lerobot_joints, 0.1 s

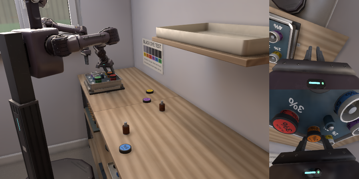R joints 95 19 -106 91 -58 -20 143, 587 2 108, 48 14 -86, -29 96 0, 52. L joints 113 36 -128 73 -71 25 111, 585 302 147, 0 0 -100, 24 97 0, 15. Torso joints 731. Base. Camera -579 -1382 587, 68 65 -33, 68 -73 -6
{"right_j1.pos": 95.0, "right_j2.pos": 18.7, "right_j3.pos": -106.0, "right_j4.pos": 90.8, "right_j5.pos": -57.8, "right_j6.pos": -20.3, "right_j7.pos": 142.8, "right_grip.pos": 48, "left_j1.pos": 113.1, "left_j2.pos": 35.7, "left_j3.pos": -128.3, "left_j4.pos": 73.3, "left_j5.pos": -71.4, "left_j6.pos": 24.6, "left_j7.pos": 111.5, "left_grip.pos": 14, "t1.pos": 730.7, "forward.pos": 0.0, "left.pos": 0.0, "turn_left.pos": 0.0}

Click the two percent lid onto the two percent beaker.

{"right_j1.pos": 96.5, "right_j2.pos": 18.2, "right_j3.pos": -107.5, "right_j4.pos": 90.8, "right_j5.pos": -57.2, "right_j6.pos": -19.1, "right_j7.pos": 143.8, "right_grip.pos": 69, "left_j1.pos": 113.4, "left_j2.pos": 35.6, "left_j3.pos": -128.3, "left_j4.pos": 73.2, "left_j5.pos": -71.7, "left_j6.pos": 24.8, "left_j7.pos": 111.3, "left_grip.pos": 14, "t1.pos": 727.7, "forward.pos": 0.0, "left.pos": -0.1, "turn_left.pos": 0.0}
